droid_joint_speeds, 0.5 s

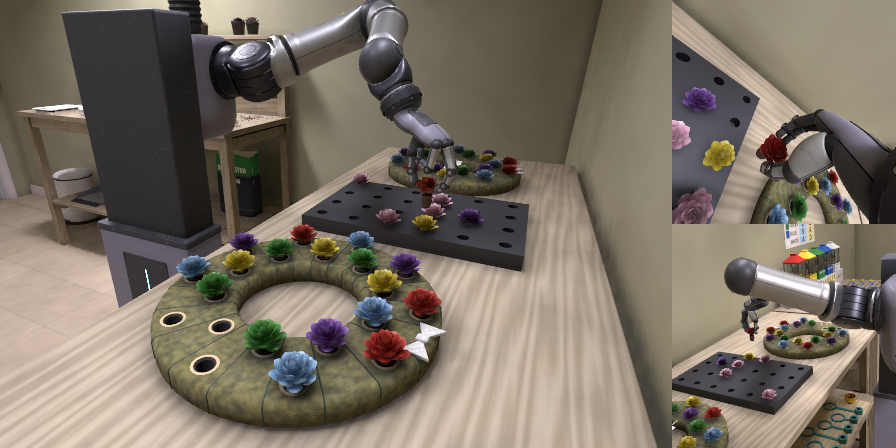R joints 123 45 -107 118 110 -55 -71, -74 -575 990, 0 0 -100, -36 -93 0, 37, tips 13 14 105, 20 63 105, 5 63 105, -8 35 48. Torso joints 768. Base. Camera -698 -695 1177, 84 38 -39, 41 -91 1

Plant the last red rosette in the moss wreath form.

[0.11, 0.78, -0.48, -0.22, 0.12, -0.30, 0.21, 0.74, 0.000, 0.004, -0.001, 0.000, -0.004, 0.001, 0.000, -0.004, -0.001, 0.000, 0.002, 0.000, 0.000, 0.000, 0.000, 0.000]
